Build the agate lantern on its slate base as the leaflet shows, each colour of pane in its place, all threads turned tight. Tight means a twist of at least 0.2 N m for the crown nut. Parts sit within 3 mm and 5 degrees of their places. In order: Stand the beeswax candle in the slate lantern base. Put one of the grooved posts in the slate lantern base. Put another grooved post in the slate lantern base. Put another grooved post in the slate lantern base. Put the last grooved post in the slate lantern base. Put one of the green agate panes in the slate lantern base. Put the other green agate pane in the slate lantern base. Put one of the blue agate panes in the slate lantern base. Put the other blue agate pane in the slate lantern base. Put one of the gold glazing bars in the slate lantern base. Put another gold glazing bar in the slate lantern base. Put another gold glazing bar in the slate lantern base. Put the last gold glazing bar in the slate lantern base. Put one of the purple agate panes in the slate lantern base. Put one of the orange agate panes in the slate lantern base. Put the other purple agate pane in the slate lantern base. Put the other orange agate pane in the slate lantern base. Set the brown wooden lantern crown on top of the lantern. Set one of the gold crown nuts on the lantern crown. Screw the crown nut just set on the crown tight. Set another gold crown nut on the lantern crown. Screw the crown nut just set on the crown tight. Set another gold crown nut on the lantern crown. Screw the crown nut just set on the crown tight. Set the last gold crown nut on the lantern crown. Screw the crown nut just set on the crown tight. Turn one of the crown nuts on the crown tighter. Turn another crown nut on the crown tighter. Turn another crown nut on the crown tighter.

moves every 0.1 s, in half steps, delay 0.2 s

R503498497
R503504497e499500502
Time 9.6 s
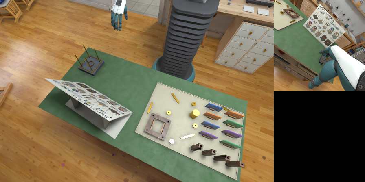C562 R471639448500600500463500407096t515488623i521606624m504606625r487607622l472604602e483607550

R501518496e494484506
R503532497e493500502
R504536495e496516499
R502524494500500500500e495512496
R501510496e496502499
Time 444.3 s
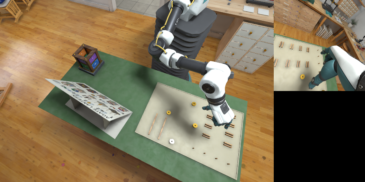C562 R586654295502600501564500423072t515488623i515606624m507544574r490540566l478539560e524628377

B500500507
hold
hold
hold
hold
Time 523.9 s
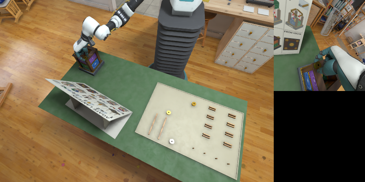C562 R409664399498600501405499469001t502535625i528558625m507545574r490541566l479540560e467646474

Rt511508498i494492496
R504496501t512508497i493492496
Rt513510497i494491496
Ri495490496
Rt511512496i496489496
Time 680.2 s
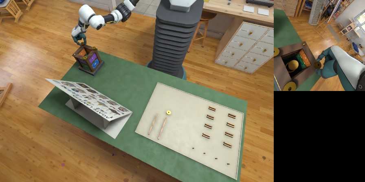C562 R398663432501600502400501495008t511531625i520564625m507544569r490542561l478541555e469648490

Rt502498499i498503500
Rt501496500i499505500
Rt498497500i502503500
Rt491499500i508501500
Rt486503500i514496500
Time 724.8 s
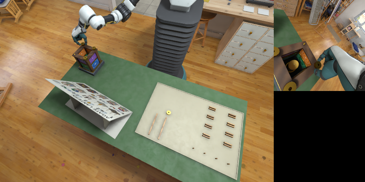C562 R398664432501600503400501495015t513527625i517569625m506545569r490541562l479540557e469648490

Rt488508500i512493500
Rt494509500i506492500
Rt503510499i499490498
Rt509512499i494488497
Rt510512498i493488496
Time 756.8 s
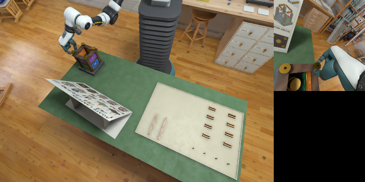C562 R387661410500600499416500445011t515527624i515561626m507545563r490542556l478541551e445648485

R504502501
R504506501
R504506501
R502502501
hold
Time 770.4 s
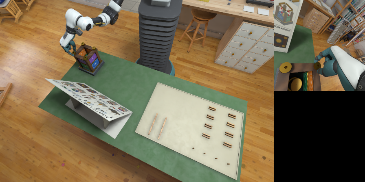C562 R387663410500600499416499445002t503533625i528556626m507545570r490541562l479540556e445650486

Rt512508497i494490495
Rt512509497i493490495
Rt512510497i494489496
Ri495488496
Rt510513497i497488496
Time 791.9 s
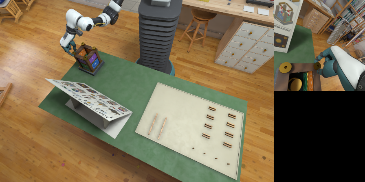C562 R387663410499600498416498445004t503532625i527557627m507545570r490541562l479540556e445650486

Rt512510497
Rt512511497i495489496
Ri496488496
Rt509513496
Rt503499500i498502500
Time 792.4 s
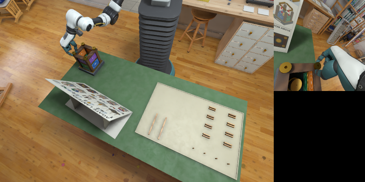C562 R387663410499600498416498445010t511527625i519561626m507545570r490541562l479540556e445650486

Rt501496500i500504500
Rt499496500i501505500
Rt494498500i505502500
Rt489502500i511499500
Rt486506500i514494500
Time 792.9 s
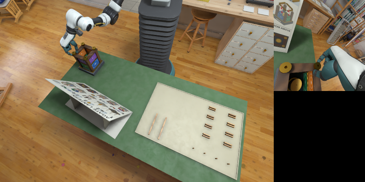C562 R387663410499600498416498445017t515523625i516565626m507545570r490541562l479540556e445650486

Rt489508499i511492499
Rt496509499i503491499
Rt505511499i496489498
Rt509512499i492487497
Rt511508500i493490497
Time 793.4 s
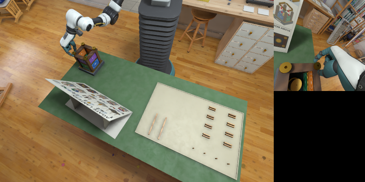C562 R387663410499600499416498445004t500532624i530557626m507545570r490541562l479540556e445650486

hold
Rt511507499i494491496
Rt512508498
Rt512509497i494491495
Rt512510497i494490495
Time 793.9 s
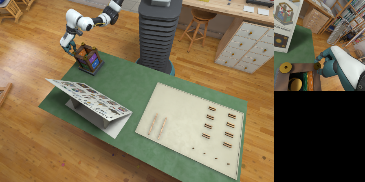C562 R387663410499600498416498445005t503531625i526557627m507545570r490541562l479540556e445650486

Rt512511497
Rt511512497i495488496
Rt510513496i497488496
Rt504500500i496501500
Rt502497500i499503500
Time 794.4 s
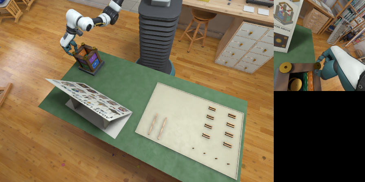C562 R387663410499600499416498445011t512527625i517561626m507545570r490541562l479540556e445650486

Rt500496500i500505500
Rt497497500i503503500
Rt491500500i509500500
Rt486504500i513496500
Rt487507500i513493500
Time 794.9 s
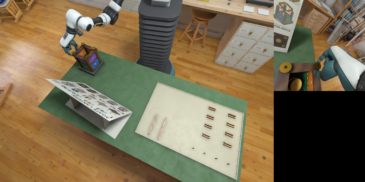C562 R387663410499600499416498445017t513523625i517565626m507545570r490541562l479540556e445650486

Rt494508499i507492499
Rt503511499i499490498
Rt509513499i493487497
Rt509512498i492488496
Rt510507500i494491497
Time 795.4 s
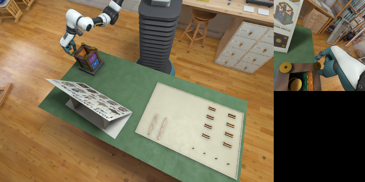C562 R387663410499600499416498445003t501532624i530556626m507545570r490541562l479540556e445650486

Rt511507499
Ri495491496
Rt512508498i494491496
Rt512509497i493491495
Rt513510497i494490496
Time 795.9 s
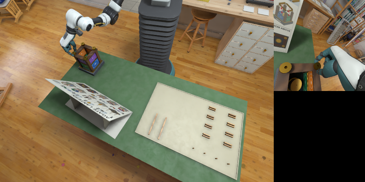C562 R387663410499600498416498445005t504531625i526557626m507545570r490541562l479540556e445650486

Ri495489496
Rt510513497i496488496
Rt509513496
Rt503498499i498502499
Rt501495499i499505499
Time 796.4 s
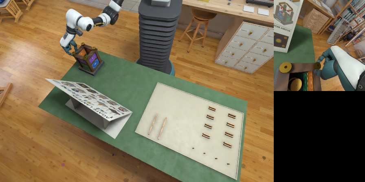C562 R387663410499600498416498445011t513527625i517561626m507545570r490541562l479540556e445650486

Rt498496500i501505500
Rt493499500i506502500
Rt488503500i512497500
Rt486507500i514493500
Rt490508500i509493500
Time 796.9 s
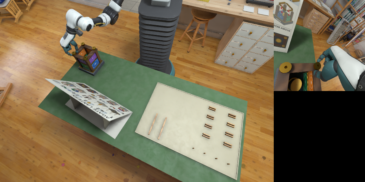C562 R387663410499600499416498445017t511523624i519565626m507545570r490541562l479540556e445650486

Rt498509500i502491499
Rt506512499i495489497
Rt510512498i493487496
Rt511507499i494490497
Ri494491497
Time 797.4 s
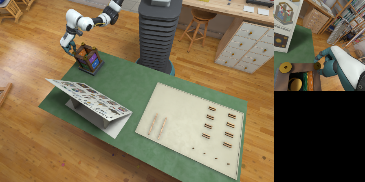C562 R387663410499600499416498445002t501533624i529556625m507545570r490541562l479540556e445650486

Rt511507499
Rt512508498i494491496
Rt512509498i494491496
Rt512510497i493490495
Rt512511497
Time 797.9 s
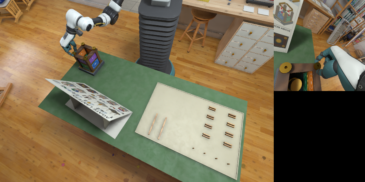C562 R387663410499600498416498445006t505530624i525558626m507545570r490541562l479540556e445650486

Ri496488496
Rt509513496i498488496
Rt503499500i497501500
Rt502496500i499504500
Rt500496500i500505500
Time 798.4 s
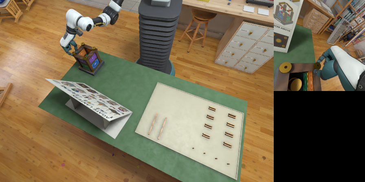C562 R387663410499600499416498445011t514527625i516561626m507545570r490541562l479540556e445650486

Rt496498500i505503500
Rt490501500i510499500
Rt486505500i514495500
Rt487507500i512493500
Rt495509499i505492499
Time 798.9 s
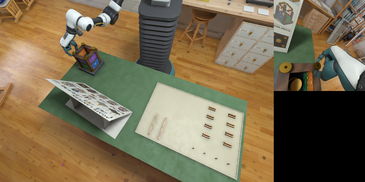C562 R387663410499600499416498445016t509524625i523565626m507545570r490541562l479540556e445650486

Rt504511499i497489498
Rt509513498i492487496
Rt511508500
hold
Rt511507499i495491496
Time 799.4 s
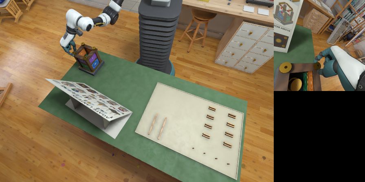C562 R387663410499600498416498445002t502533624i528556626m507545570r490541562l479540556e445650486

Rt511508498i494491496
Rt512508498i493491496
Rt512509497i493490496
Rt512510497i494490496
Rt511512497i495489496
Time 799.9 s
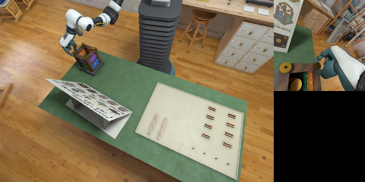C562 R387663410499600498416498445007t506530625i524559626m507545570r490541562l479540556e445650486

Rt510513497
Rt505500500i497501500
Rt503498500i499503500
Rt501496499i499505499
Rt498497499i502503499
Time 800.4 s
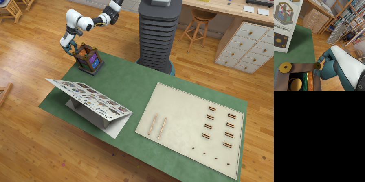C562 R387663410499600498416498445012t514526625i516562627m507545570r490541562l479540556e445650486

Rt492499500i507501500
Rt487503500i513497500
Rt486507500i513493500
Rt492508500i508492500
Rt500510500i500491499
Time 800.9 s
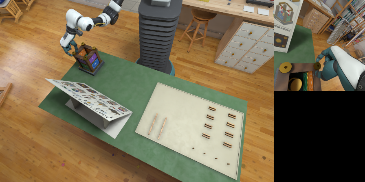C562 R387663410499600499416498445015t505524625i525564626m507545570r490541562l479540556e445650486

Rt508512499i494488497
Rt510512498i493487496
Rt511507499i494490497
hold
Rt511507499i494491496
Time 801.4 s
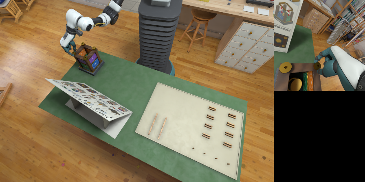C562 R387663410499600499416498445002t502533624i528555626m507545570r490541562l479540556e445650486

Rt511508498i493491495
R504498501t512509497
Rt513510497i494490496
Ri495489496
Rt511512497
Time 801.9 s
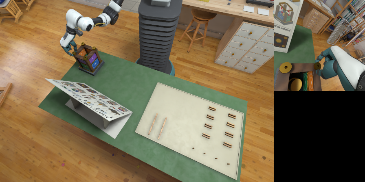C562 R387664410499600498416498445008t507529624i523559626m507545570r490541562l479540556e446650486

Ri497488496
Rt503499500i497502500
Rt502496500i499505500
Rt500496500
Rt495498500i506502500
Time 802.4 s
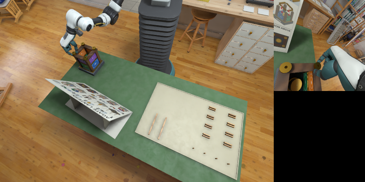C562 R387664410499600498416498445013t515526625i515562626m507545570r490541562l479540556e446650486

Rt489502500i511498500
Rt486506500i514494500
Rt489508499i510493499
Rt496509499i503492499
Rt505511499i496489498
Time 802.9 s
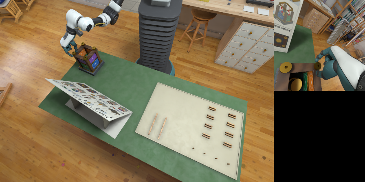C562 R387664410499600499416498445012t503526625i528562626m507545570r490541562l479540556e446650486

Rt510512499i493487497
Rt511508500i494490497
hold
Rt511507499i494491496
Rt511508498i493491496
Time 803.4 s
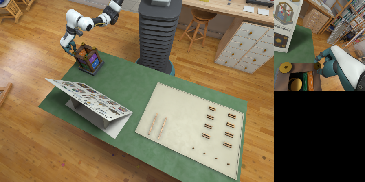C562 R387663410499600498416498445003t503532625i528556626m507545570r490541562l479540556e446650486

Rt512508497
Rt513510497i494490495
Ri495489495
Rt511512497i495489496
Rt510513497
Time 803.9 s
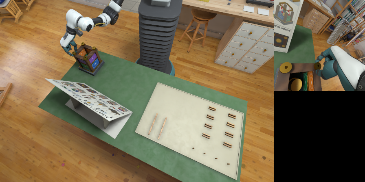C562 R387664410499600498416498445009t508528625i522560626m507545570r490541562l479540556e446650486

Rt504499500i497501500
Rt502497499i498503499
Rt500495499i499504499
Rt497497500i503503500
Rt491500500i509500500
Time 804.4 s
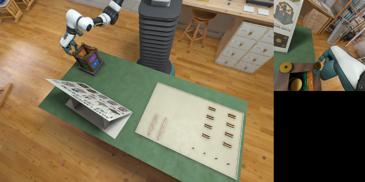C562 R387664410499600499416498445014t515525625i515563626m507545570r490541562l479540556e446650486

Rt486505500i513496500
Rt487508500i513493500
Rt493508500i506493500
Rt502510500i499490499
Rt509512499i493487497
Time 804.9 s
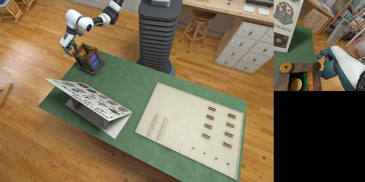C562 R387664410499600499416498445010t500528625i530560626m507545570r490541562l479540556e446650486

Rt510512498i493487496
Rt511507499i494491496
Rt511507499
Rt512507499i494491496
Rt512508498i494491496
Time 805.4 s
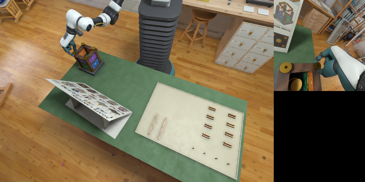C562 R387664410499600498416498445003t503532624i527556626m507545570r490541562l479540556e446650486

Rt512509498i493491496
Rt512510497
Rt512512497i495489496
Rt511513496
Ri498488496
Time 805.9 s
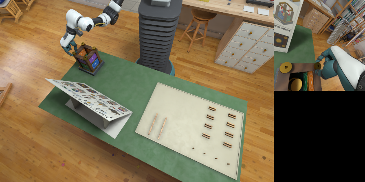C562 R387664410499600498416498445010t509528625i520560626m507545570r490541562l479540556e446650486

Rt503498499i498502499
Rt501495500i499505500
Rt498496500i501504500
Rt493498500i506502500
Rt487503500i511497500
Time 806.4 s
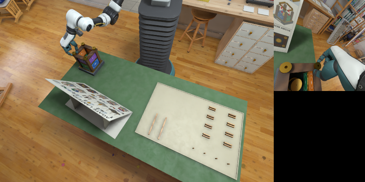C562 R387664410499600498416498445015t515524624i516564626m507545570r490541562l479540556e446650486

Rt486507500i513494500
Rt490508500i509493500
Rt499509500i502491499
Rt506511499i495488497
Rt510513498i493487496
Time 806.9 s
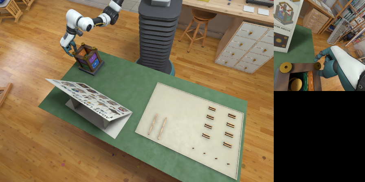C562 R387664410499600499416498445008t500529625i530559626m507545570r490541562l479540556e446650486

Rt511508499i494490497
hold
Rt511507499i494491496
Rt511508498i493491495
Rt512508497i493491495
Rt513510497i494490496
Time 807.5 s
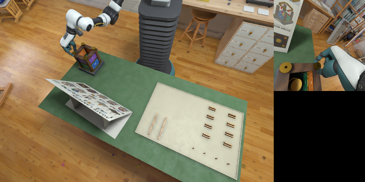C562 R387664410499600498416498445004t503532625i527556626m507545570r490541562l479540556e446650486

Ri495489496
Rt511512497i496489496
Ri497488496
Rt503499500i497501500
Rt502496500i499504500
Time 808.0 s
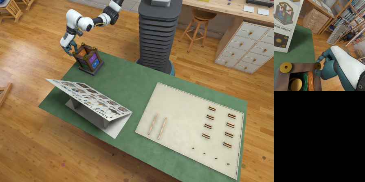C562 R387664410499600498416498445011t512527625i518561626m507545570r490541562l479540556e446650486

Rt500496500i500505500
Rt496497499i504503499
Rt490501500i510499500
Rt486505500i513495500
Rt487508500i512493500
